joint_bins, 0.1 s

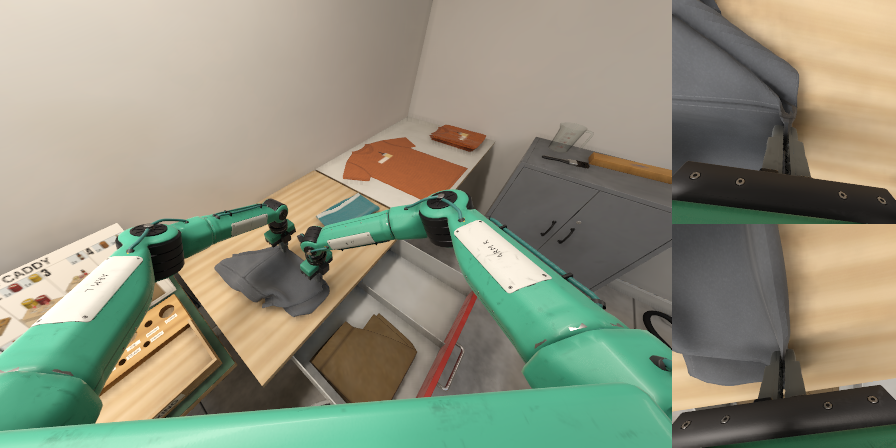R joints 77 4 -118 72 -94 60 28, 580 33 208, -1 0 -100, 70 -71 0, 4. L joints 71 17 -101 50 86 -65 -101, 724 171 208, 0 0 -100, 69 -72 0, 4. Torso joints 796. Base. Camera 139 -4 938, 70 -4 -72, -6 -100 0

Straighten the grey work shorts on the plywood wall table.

125 128 128 123 128 127 123 9 125 120 130 114 129 129 121 10 128 128 128 128
